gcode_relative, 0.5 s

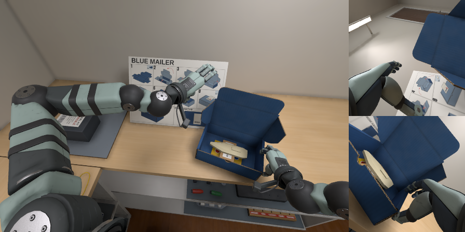R 499 -115 887, 30 9 -95, 91 26 32, 60, tips 11 5 105, 18 75 106, 4 81 103, -11 77 102. L 568 175 1070, 76 4 -65, -60 44 -67, 81, tips 13 31 88, 18 -110 90, 3 -111 91, -11 -111 88. Base. Head 28 47. Camera 121 39 1413, 60 32 -73, 47 -88 0

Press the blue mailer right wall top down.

T1 G91 G1 X0.1 Y-0.3 Z-0.1 A0.0 B0.0 C0.0 S58.8
T1 M100 (thumb) 0.3 0.8 0.0
T1 M100 (index) -0.9 -0.5 0.0
T2 G91 G1 X9.5 Y-21.2 Z8.4
